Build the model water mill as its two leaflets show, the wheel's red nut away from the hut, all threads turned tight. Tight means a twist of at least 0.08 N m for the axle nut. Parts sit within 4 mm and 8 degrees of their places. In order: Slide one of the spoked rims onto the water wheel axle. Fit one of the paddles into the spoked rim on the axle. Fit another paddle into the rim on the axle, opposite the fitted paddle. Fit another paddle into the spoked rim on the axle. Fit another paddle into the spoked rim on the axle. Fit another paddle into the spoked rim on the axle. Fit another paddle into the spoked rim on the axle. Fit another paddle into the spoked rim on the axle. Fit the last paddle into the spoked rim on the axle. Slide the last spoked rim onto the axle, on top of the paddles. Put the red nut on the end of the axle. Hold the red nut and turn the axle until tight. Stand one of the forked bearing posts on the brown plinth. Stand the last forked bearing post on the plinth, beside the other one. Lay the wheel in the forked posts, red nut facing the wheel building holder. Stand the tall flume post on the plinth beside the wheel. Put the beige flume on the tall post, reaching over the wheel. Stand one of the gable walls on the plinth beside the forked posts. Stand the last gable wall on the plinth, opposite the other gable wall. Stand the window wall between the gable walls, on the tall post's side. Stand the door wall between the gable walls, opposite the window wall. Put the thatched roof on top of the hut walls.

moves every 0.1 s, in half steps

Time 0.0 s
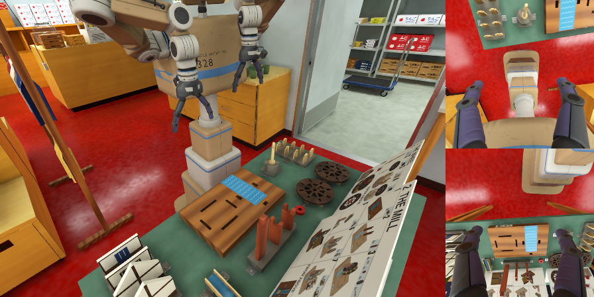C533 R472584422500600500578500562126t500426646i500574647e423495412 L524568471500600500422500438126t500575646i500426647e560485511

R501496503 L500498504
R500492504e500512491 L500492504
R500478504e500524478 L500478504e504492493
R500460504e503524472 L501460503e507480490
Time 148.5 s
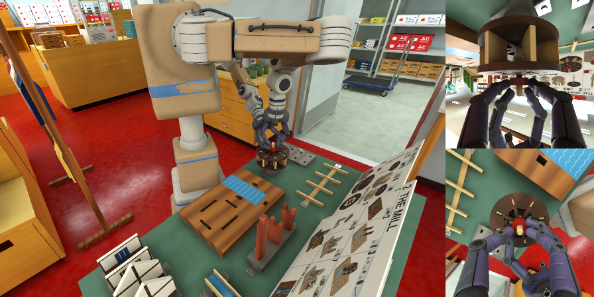C533 R546615433500600500408500538021t500481646i500518646e559520389 L546620434523542412597500526027t500521646i500478646e509557537

R497498501500620500500e501496498
R497498501500622500500
R496498503500618500500e500502500
R497498501500620500500t500501500
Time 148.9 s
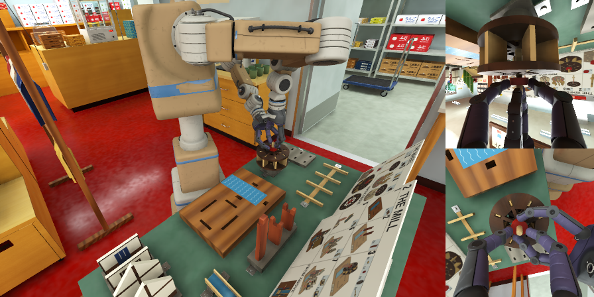C533 R546615433500600500469500595021t500480646i500518646e559521389 L546620434523542412597500526027t500521646i500478646e509557538

R497496501500616500500e500494504
R496498500500620500500
R497496501500618500500e500500500
R497498501500608500500
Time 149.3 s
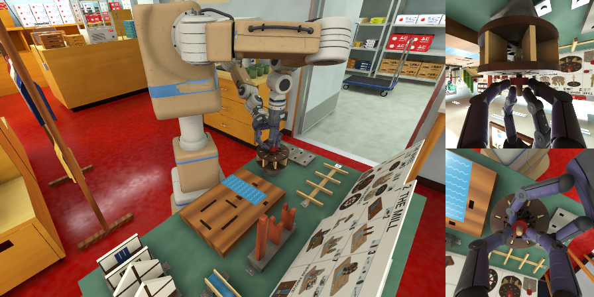C533 R546615433500600500551500586020t500481646i500518646e559521389 L546620434523542412597500526027t500521646i500478646e509557537

R497498501500588500500
R497498501500558500500t500504500i500496500
R497498501500526500500
Rt500504500i500496500
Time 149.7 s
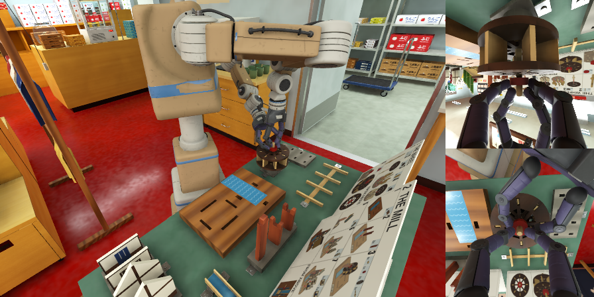C533 R546615433500600500578500563014t500485646i500515646e559522388 L546620434523542412597500526027t500521646i500478646e509557537

R497496501t500504500i500496500
Rt500504500i500496500
Rt500504500i500496500
R497498501t500502499i500496499
Rt500508496i500487494
Rt500515493i500478489
Rt500516492i500476487
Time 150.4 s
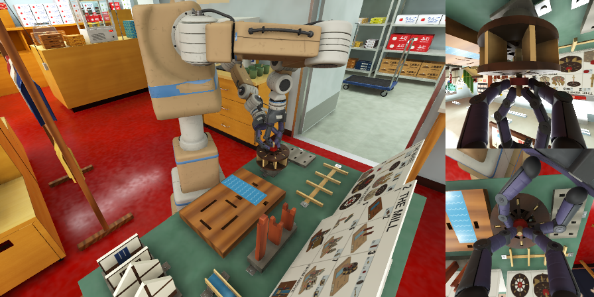C533 R546615433500600500577500563006t500488645i500511646e559522388 L546620434523542412597500526027t500521646i500478646e509557538

R497496501501486498500t500517492
R497496501501460498500
R497496501500430500500
R497496501498402499500e502484505
